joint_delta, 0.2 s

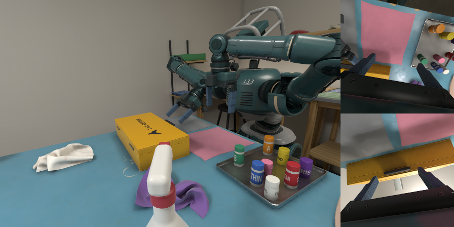R joints 119 20 -109 125 -127 81 -70, 469 -26 92, 82 5 -57, -6 100 0, 105. L joints 131 44 -101 108 -57 98 -116, 380 171 170, 0 0 -100, 0 100 0, 110. Torso joints 259. Base. Camera 792 668 338, -38 -88 -29, -91 41 -6

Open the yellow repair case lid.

R483498486475478483492495
